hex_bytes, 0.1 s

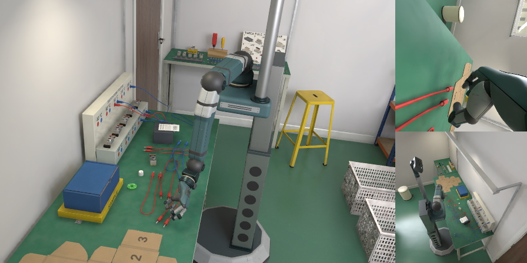R -44 985 1132, -75 59 -30, 37 -1 -93, 25, tips 16 19 106, 16 75 108, 6 44 74. Base. Camera 1824, 4 47 88, 100 -8 0

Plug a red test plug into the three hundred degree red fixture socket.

83D83185E800800800BD0800800800800800800800800800800800800
